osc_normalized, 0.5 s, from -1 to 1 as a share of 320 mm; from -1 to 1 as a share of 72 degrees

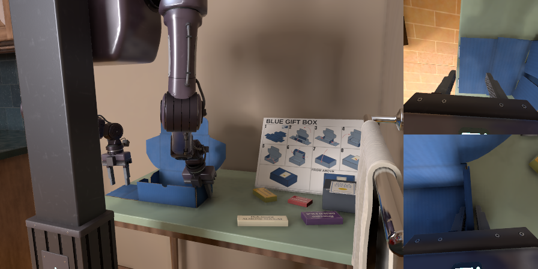R 414 -112 800, 44 -5 -89, 3 -100 8, 20. L 386 253 818, 1 -8 -100, 3 -100 8, 62. Base. Camera -649 -576 1226, 90 40 -17, 40 -92 -3

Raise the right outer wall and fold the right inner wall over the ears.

[0.006, 0.017, 0.069, 0.054, 0.001, 0.000, 0.64, 0.007, -0.001, -0.003, 0.000, 0.000, 0.000, -0.13, 0.000, 0.000, 0.000]
